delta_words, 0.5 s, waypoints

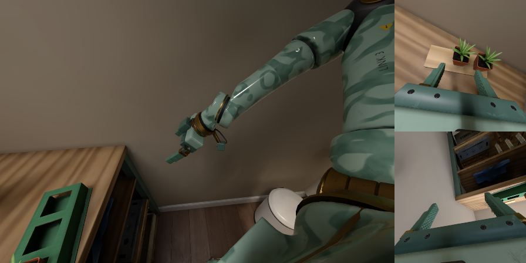R -75 334 299, -68 72 9, -12 1 -99, 110. L -690 301 37, -65 71 -27, -38 -1 92, 69. Base. Camera 429, 0 67 74, 100 0 0

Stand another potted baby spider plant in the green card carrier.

L left 48 down 48 near 18 tipaway 0 B500500500
